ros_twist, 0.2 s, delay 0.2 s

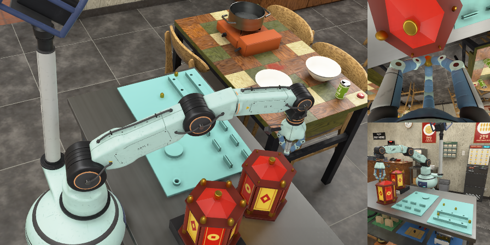R 695 -141 1080, 12 -2 -99, 75 66 8, 13, tips 0 -16 146, 12 7 146, -11 6 146. Base. Camera -203 -860 2186, 38 62 -69, 89 -46 8

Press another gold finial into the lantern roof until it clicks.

twist: {linear: {x: 0.000, y: 0.000, z: 0.000}, angular: {x: 0.00, y: 0.00, z: 0.00}}
gripper: {position: 0.000}
thumb: {thumb_x: 0.000, thumb_y: 0.000, thumb_z: 0.000}
index: {index_x: 0.000, index_y: 0.000, index_z: 0.000}
middle: {middle_x: 0.000, middle_y: 0.000, middle_z: 0.000}
cmd_vel: {linear: {x: 0.004, y: -0.092}, angular: {z: 0.00}}
